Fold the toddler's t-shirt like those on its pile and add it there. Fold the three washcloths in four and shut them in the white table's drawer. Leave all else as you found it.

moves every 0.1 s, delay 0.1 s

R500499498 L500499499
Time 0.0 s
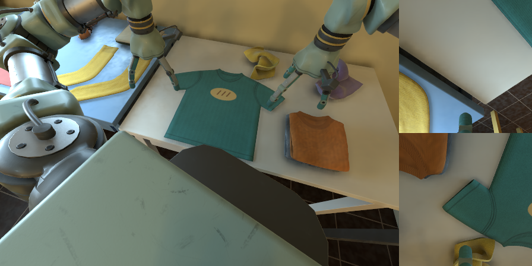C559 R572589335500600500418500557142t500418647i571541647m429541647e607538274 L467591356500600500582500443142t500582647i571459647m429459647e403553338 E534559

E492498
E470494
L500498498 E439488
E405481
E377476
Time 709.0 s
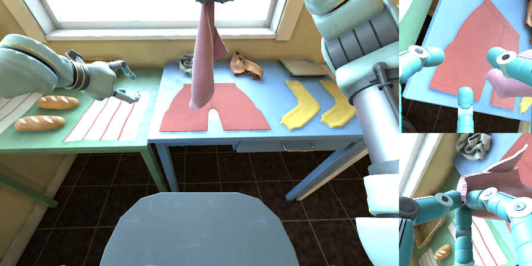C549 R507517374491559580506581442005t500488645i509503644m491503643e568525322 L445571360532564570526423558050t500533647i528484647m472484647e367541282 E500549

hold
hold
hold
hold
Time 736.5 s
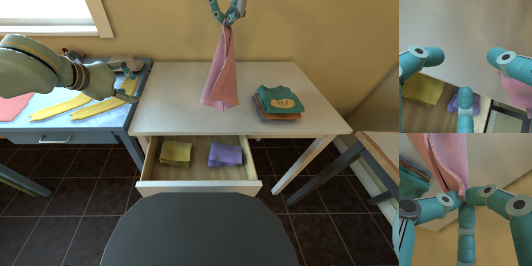C549 R517529369497591540464461585004t500489645i512501644m495505643e571498304 L445573358532564570526423558050t500533647i528484647m472484647e367542280 E500549

hold
hold
hold
hold
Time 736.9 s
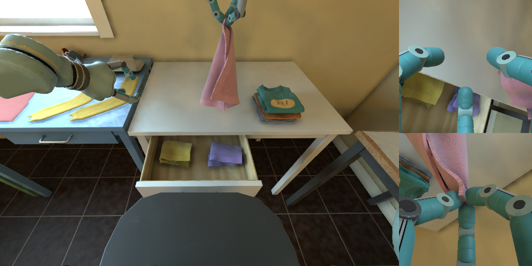C549 R517529369497591540464461585004t500489645i512501644m495505643e571498304 L445573358532564570526423558050t500533647i528484647m472484647e367542280 E500549

hold
hold
hold
hold
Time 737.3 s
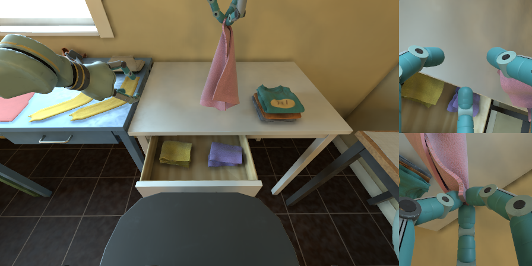C549 R517529369497591540464461585004t500489645i512501644m495505643e571498304 L445573358532564570526423558050t500533647i528484647m472484647e367542280 E500549

hold
hold
hold
hold
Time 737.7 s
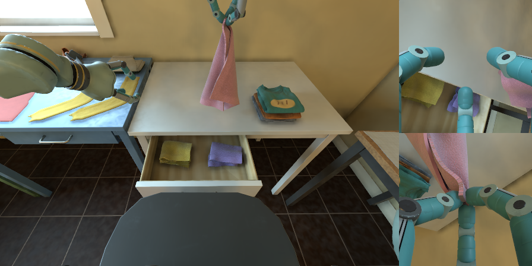C549 R517529369497591540464461585004t500489645i512501644m495505643e571498304 L445573358532564570526423558050t500533647i528484647m472484647e367542280 E500549

hold
L503498498499500499500t500496500i497502500m503502500
L505498497498500497500t500497499i496502499m503502499
L508498496496499494500t500493498i491505497m509505497
L510498496494499492500t500498499i498501499m502501499
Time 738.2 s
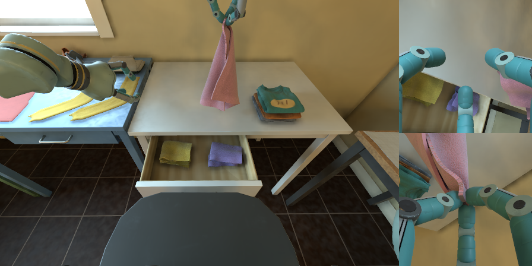C549 R517529369497591540464461585004t500489645i512501644m495505643e571498304 L445573358533564569525423559045t500530647i526485647m473485646e367542280 E500549

L512498495492499489500t500494499i493504498m507504498
L513498495490499488500t500500501i500500501m500500501
L514499494490498487500t500502502i503498502m497498502
L515499494490498487500t500504501
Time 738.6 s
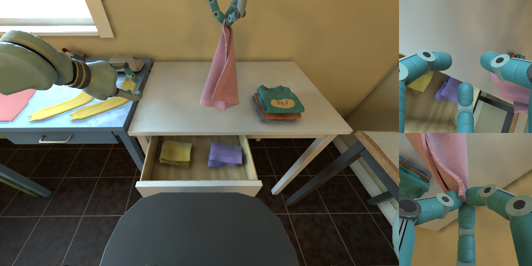C549 R517529369497591540464461585004t500489645i512501644m495505643e571498304 L449572357539566564516427566033t500525645i520488645m479488645e367542281 E500549

L515499493490498486500m497498501
L515498494490499486500t500501500
L515498494490499487500
L515498494490499487500
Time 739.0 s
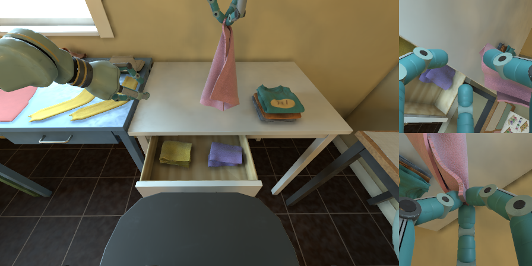C549 R517529369497591540464461585004t500489645i512501644m495505643e571498304 L454573355549566557503434575042t500529646i525486647m475486647e367542282 E500549

L515498494490498487500
L514499494490498486500
L515499493490498486500
L514499493490499487500
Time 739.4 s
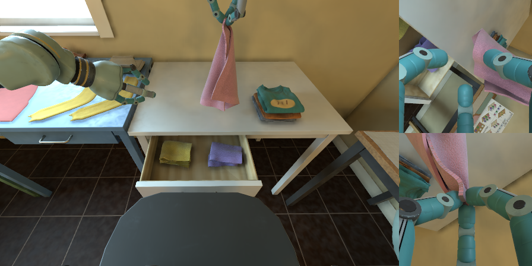C549 R517529369497591540464461585004t500489645i512501644m495505643e571498304 L459572353558564550492444582042t500529647i525485647m475485647e368543283 E500549

L514499494490499487500
L515499494490499487500
L515499494490498486500
L515499493490498487500
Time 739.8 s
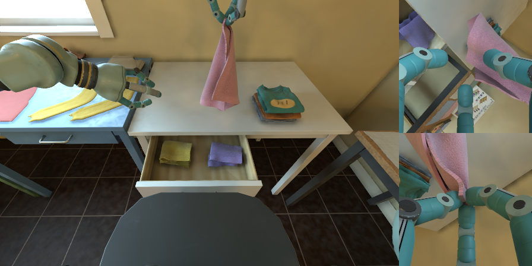C549 R517529369497591540464461585004t500489645i512501644m495505643e571498304 L464573351567560543482456588042t500529647i525485647m475485647e368546284 E500549

L515499493490498487500
L515499493490499487500
L515499494490499486500
L515499494490499486500
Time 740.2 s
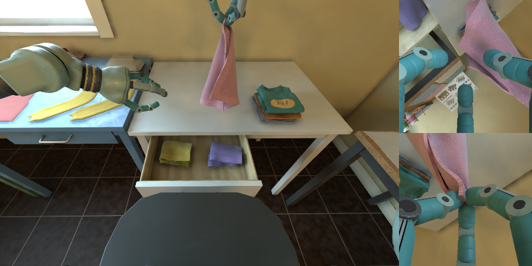C549 R517529369497591540464461585004t500489645i512501644m495505643e571498304 L469572349575554538474471592042t500529647i525485647m475485647e369548284 E500549

L515499494490498486500e503506504
L515499493491498487500e502508504
L514500493491498488500e503508503
L513500494492499489500
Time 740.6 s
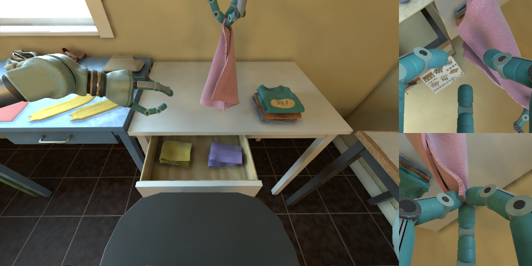C549 R517529369497591540464461585004t500489645i512501644m495505643e571498304 L474572347583545533469487594042t500529647i525485647m475485647e369551285 E500549

L510500495494499491500
L508499496495500494500
hold
L503498498499500499500
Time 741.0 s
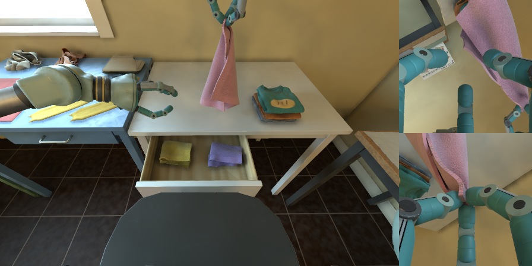C549 R517529369497591540464461585004t500489645i512501644m495505643e571498304 L477573345587538531467499594042t500529647i525485647m475485647e369554286 E500549

hold
hold
L501499499
hold
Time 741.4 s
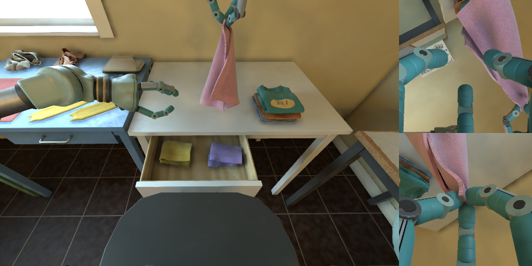C549 R517529369497591540464461585004t500489645i512501644m495505643e571498304 L478572345588537531467500594042t500529647i525485647m475485647e369554286 E500549

hold
hold
hold
L505498499499499500500
L509496499498498500500
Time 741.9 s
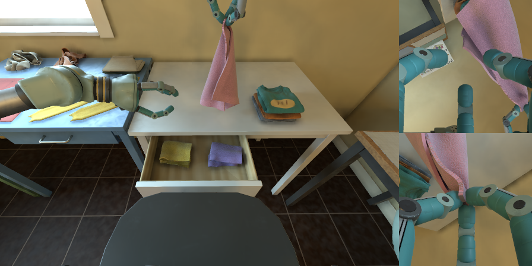C549 R517529369497591540464461585004t500489645i512501644m495505643e571498304 L478573345587537531467500594042t500529647i525485647m475485647e369554286 E500549

L516494498496497500500
L521492499495495501500
L527490499493494501500
L531488499493493501500
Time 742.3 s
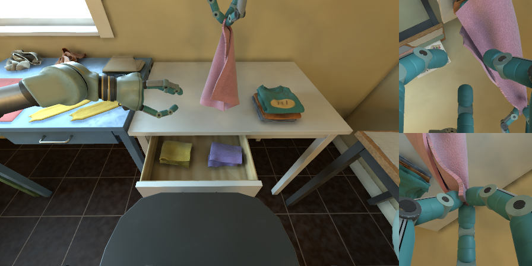C549 R517529369497591540464461585004t500489645i512501644m495505643e572498304 L482571345586539532464504593042t500529647i525485647m475485647e372551289 E500549

L533488499492493501500e523473524
L532489499491492501500
L530491499491492501500
L528492499491492501500
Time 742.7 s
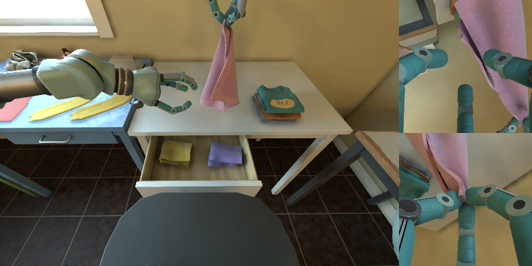C549 R517529369497591540464461585004t500489645i512501644m495505643e571498304 L492568346583543535456511589042t500529647i525485647m475485647e379542297 E500549

L525496500493494501500
L522499502496496501500
L518503504498498500500
L516506505499499500500
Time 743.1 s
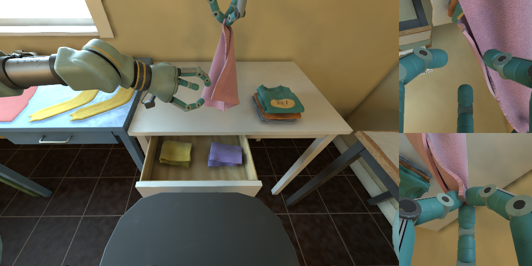C549 R517529369497591540464461585004t500489645i512501644m495505643e571498304 L500567346580547538449518584042t500529647i525485647m475485647e387538303 E500549

L514508505
L512508505
L510506504
L507504503
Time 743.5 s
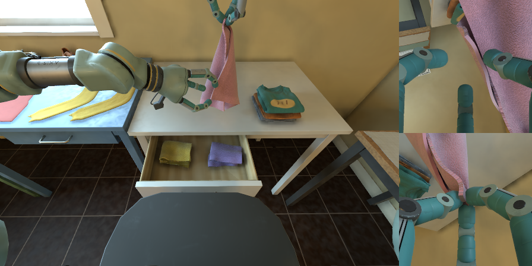C549 R517529369497591540464461585004t500489645i512501644m495505643e571498304 L505569348579548538449519584042t500529647i525485647m475485647e391540307 E500549

hold
L502500499
hold
hold
hold
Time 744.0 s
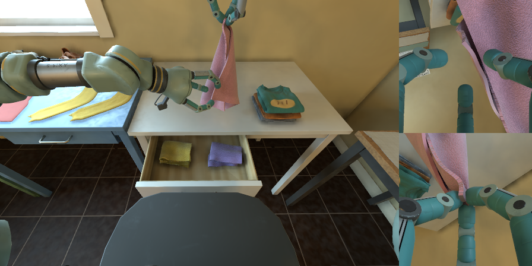C549 R517529369497591540464461585004t500489645i512501644m495505643e571498304 L507571349579548538449519584042t500529647i525485647m475485647e393541308 E500549

L502500499
L504501500
L506502501
L508503502
L509504503
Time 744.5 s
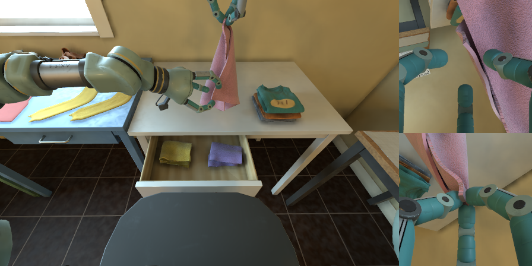C549 R517529369497591540464461585004t500489645i512501644m495505643e571498304 L508571350579548538449519584042t500529647i525485647m475485647e393541309 E500549

L510505504
L511505504
L512505504
L511505503
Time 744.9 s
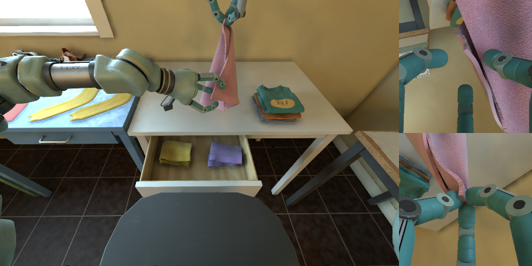C549 R517529369497591540464461585004t500489645i512501644m495505643e571498304 L511573351579548538449519584042t500529647i525485647m475485647e396543311 E500549

L510504503
L507503502
L505501501
hold
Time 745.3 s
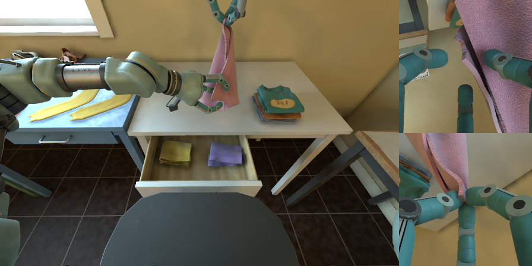C549 R517529369497591540464461585004t500489645i512501644m495505643e571498304 L514575353579548538449519584042t500529647i525485647m475485647e400544313 E500549

L502499499
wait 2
Lt500498499i497502499m502502499
L500499499t500493498i492505497m508505497
Lt500499500i499501500m501501500
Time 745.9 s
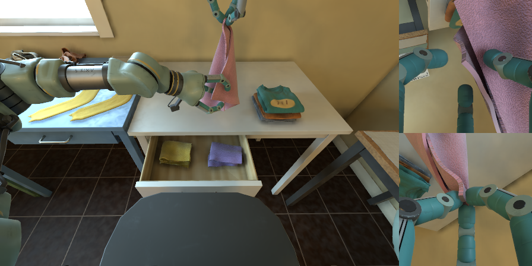C549 R517529369497591540464461585004t500489645i512501644m495505643e571498304 L515575353579548538449519584041t500529647i525486647m475486646e400545314 E500549

Lt500496499i495503498m505503498
L500499499t500500501i501499501m499499501
Lt500497499i496502499m503502499
Lt500500501i502499502m499499502
Lt500497499i496503499m504502499
Lt500499501i500500501m500500501
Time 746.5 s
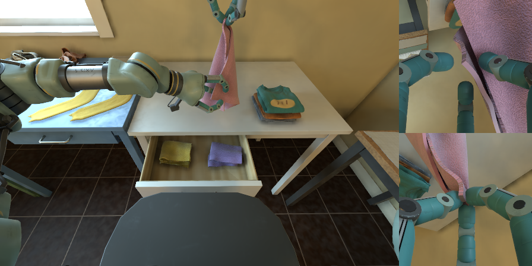C549 R517529369497591540464461585004t500489645i512501644m495505643e571498304 L515576353579548538449519584030t500524646i520489646m480489646e400545314 E500549

L500499499t500498500i497502499m503502499
Lt500494498i492505497m508504497
Lt500499500i498501500m501501500
Lt500502501i503498502m497498502
Lt500502501i502498502m497498502
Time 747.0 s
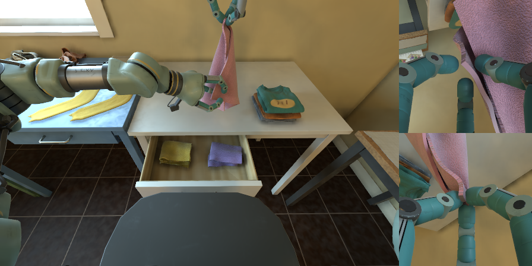C549 R517529369497591540464461585004t500489645i512501644m495505643e571498304 L514576353579548538449519584019t500519645i514492644m486492644e400545314 E500549

Lt500496499i495502498m504503499
L500499499t500501500i499500500m499500500
Lt500497499i495503498m504503498
Lt500499501i502499501m500499501
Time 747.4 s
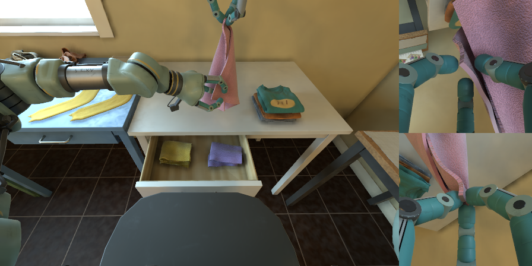C549 R517529369497591540464461585004t500489645i512501644m495505643e571498304 L514576353579548538449519584021t500520646i514491645m484491645e400545314 E500549

Lt500498499i498502499m503501499
L501499499t500494498i493505497m508504497
Lt500500501i500500501m500501500
Lt500497500i497501499m503502499
L500499499t500504502i504498503m496498503
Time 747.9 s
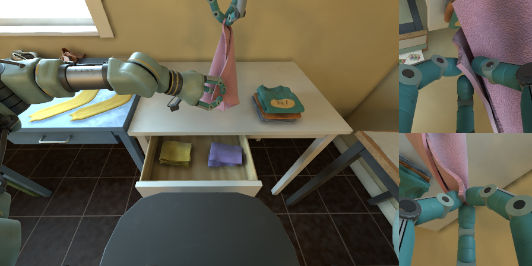C549 R517529369497591540464461585004t500489645i512501644m495505643e571498304 L514576354579548538449519584012t500516645i511494644m488493644e400545314 E500549

Lt500497499i496502499m504502499
Lt500500501i503499502m498499502
Lt500496499i496502498m503502499
Lt500499501i502499502m499499502
Lt500499499i497501499m502501499
Lt500494497i492505496m508504496
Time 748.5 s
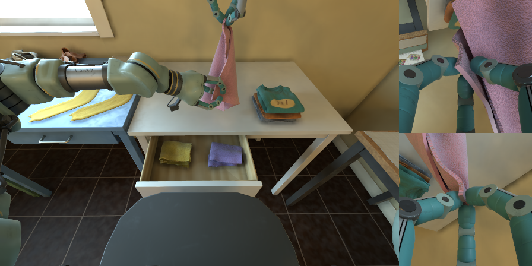C549 R517529369497591540464461585004t500489645i512501644m495505643e571498304 L514576354579548538449519584011t500514646i511494646m488493646e400545314 E500549

Lt500489494i485509491m515508491
L500499499
L500499500t500491496
hold
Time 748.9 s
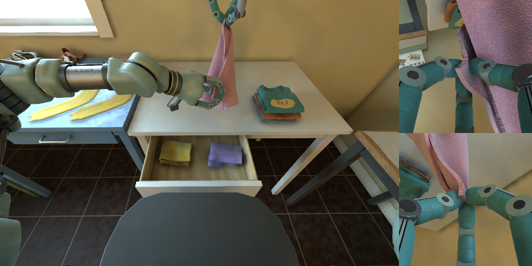C549 R517529369497591540464461585004t500489645i512501644m495505643e571498304 L514576354579548538449519584002t500512644i507496644m495495643e400545314 E500549

L500499500
hold
hold
Li488507493
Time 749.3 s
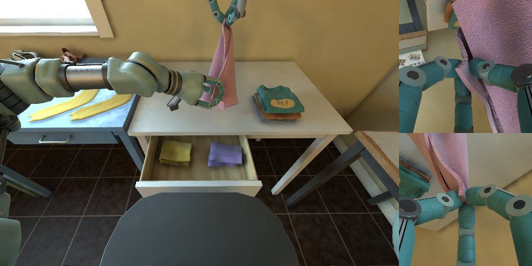C549 R517529369497591540464461585004t500489645i512501644m495505643e571498304 L514576354579548538449519584002t500512644i507496644m496495643e400545313 E500549

hold
hold
Lt500491496
Li488507492
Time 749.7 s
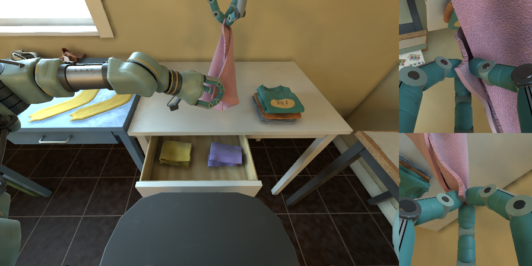C549 R517529369497591540464461585004t500489645i512501644m495505643e571498304 L514576354579548538449519584002t500512645i507496644m496495643e400545313 E500549

hold
Lm508508495
hold
hold
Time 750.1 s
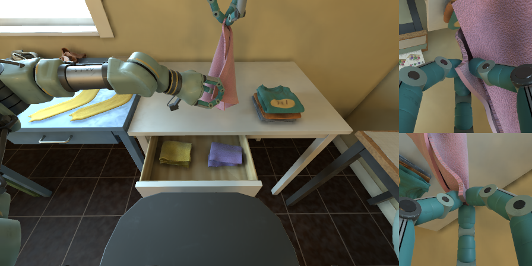C549 R517529369497591540464461585004t500489645i512501644m495505643e571498304 L514576354579548538449519584002t500512645i507496644m496495643e400545313 E500549

Lt500490495i487507492
hold
hold
hold
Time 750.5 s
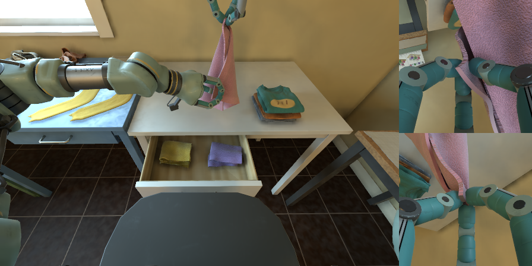C549 R517529369497591540464461585004t500489645i512501644m495505643e571498304 L514576354579548538449519584002t500512645i507496645m496495643e400545313 E500549

hold
hold
hold
hold
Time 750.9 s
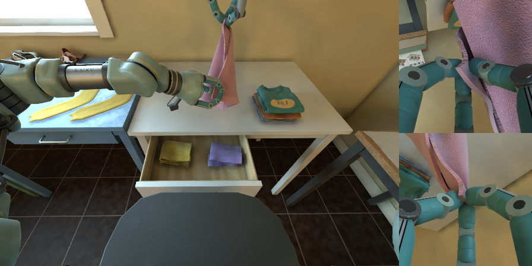C549 R517529369497591540464461585004t500489645i512501644m495505643e571498304 L514576354579548538449519584002t500512645i507496645m496495643e400545313 E500549

hold
hold
R502499498 L498497499501501501500
R503500498 L494494500503502502500
R506500498 L489490501505503503500
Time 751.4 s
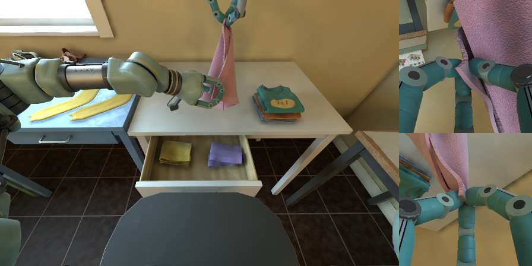C549 R517529369497591540464461585004t500489645i512501644m495505643e571498304 L514576354579548538449519584002t500512645i507496645m496495643e400544313 E500549

R507501498499500500500 L485487501507504505500
R509502497 L481483502508506506500
R510502497 L478481502509507507500
R512502497499500500500 L476480503510508507500
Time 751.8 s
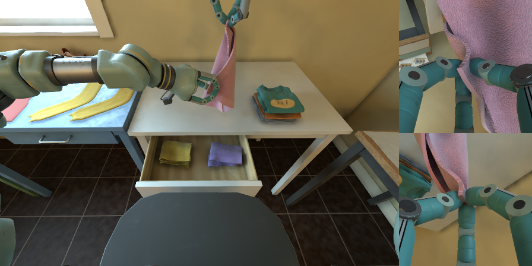C549 R519529369497592540464462585004t500489645i512501644m495505643e573499304 L509572355579549538452510587002t500512645i507496645m496495643e396539311 E500549

R512502498 L475480503510507507500m508507494
R511503497499500500500 L476480503510507507500
R511504497499500499500 L477480503510507508500
R510504497498500500500 L479479503511508508500
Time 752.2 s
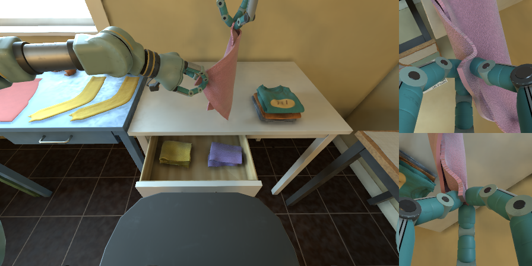C549 R523531368497592539464463586004t500489645i512501644m495505643e577499304 L500566357578551536460496591002t500512645i507496645m496495643e391533306 E500549

R510505497 L481478503511508508500
R509506496498500501500 L482477503511508508500
R509508495499500502500 L483476503511508508500
R508511494499500502500 L484475504511509508500
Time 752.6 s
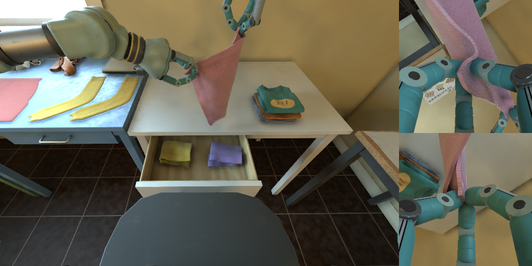C549 R526533367497593537464464586004t500489645i512501644m495504643e580501303 L493559358576554536469481593002t500512645i507496645m496495643e388532302 E500549

R508513494499500503500 L485475504511509508500
R508515494498499503500 L486474505511508508500e500491497
R508517493498499503500 L487474505511508508500
R508517492498499503500i484496492 L487473504512508508500
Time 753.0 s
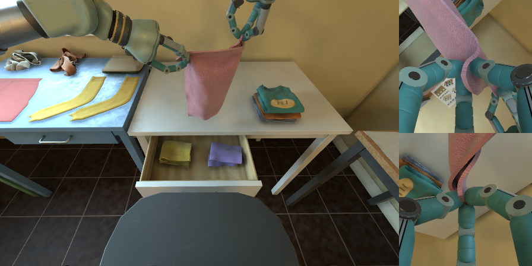C549 R528537366494593535465465587004t500489645i512501644m495504643e585504303 L488551360575556535482467592002t500512645i506496644m495495643e386530301 E500549

R507517492498500503500 L487474504511508508500
R507516493498500502500 L488475504511507508500
R506514494498500502500 L489478504509506507500
R505511495 L491482502508505505500
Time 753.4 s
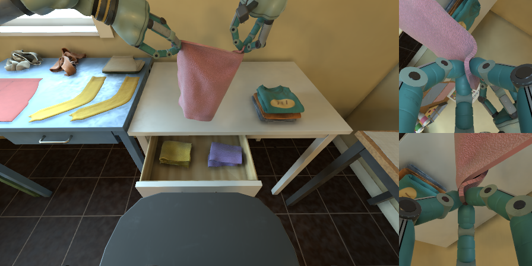C549 R530544364490594533465466587004t500489645i512501644m495504643e590507303 L483542362573558536494453588002t500512645i506496644m495495643e386527300 E500549

R504507496i484496492 L493487501505504504500
R503504497500500501500 L496491500
L498495500501501501500m509508493
L499497499
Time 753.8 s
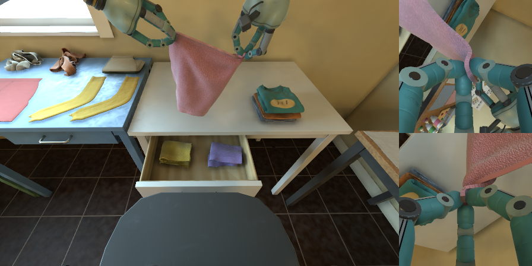C549 R531547362489594532466466588004t500489645i512502644m494503643e593509303 L481538363572560536501447585002t500512645i506496644m495495644e387525300 E500549

hold
hold
hold
R502499499500500499500
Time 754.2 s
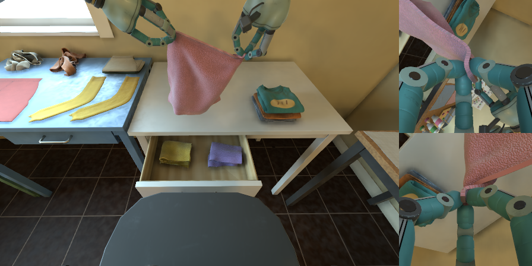C549 R531547362488594532466466588004t500489645i512502644m494503643e594510303 L481537363572560536502447585002t500512645i506496644m495495644e387525300 E500549

hold
hold
Rt500508496i485496493m508495495
Rt500499499i495502498m499501499
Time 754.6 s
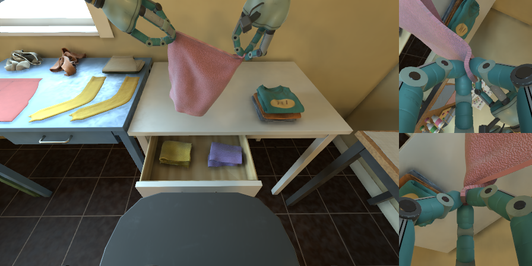C549 R531547362488594532466466588004t500489645i512502644m494503643e593510303 L481537363572560536502447585002t500512645i506496644m495495644e387525300 E500549

Rt500487501i508509501m486508502
Rt500482502i514513502m480512503
Rt500483502i516511502 Lt500489495
Rt500491501
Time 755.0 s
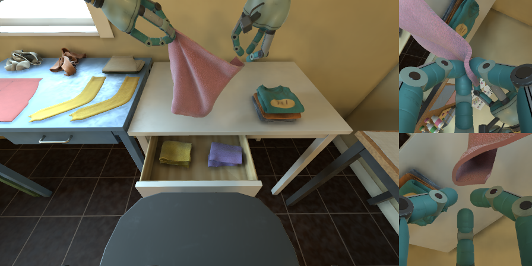C549 R532547362489594532466466588023t500478646i516509645m484509645e594510303 L480537363572560536502447585002t500512645i506496644m495495644e387525300 E500549

Rt500497500
Ri501501500 Li488508492
hold
R501498499
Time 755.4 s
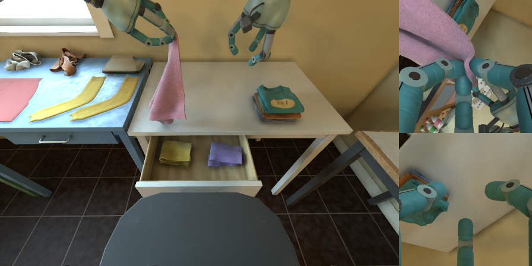C549 R532547362489594532466466588046t500469647i527516646m474515647e593510303 L480537363572560536502447585002t500512645i506496644m495495644e387525300 E500549

R503497499
R504497499
R506496499
R507495498
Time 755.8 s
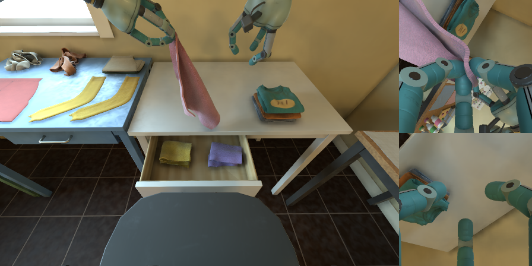C549 R532547362489594532466466588046t500470647i526516646m473515647e594510303 L480537363572560536502447585002t500512645i506496644m495495644e387525300 E500549

R508495498 Lm510508493
hold
R503498499
hold
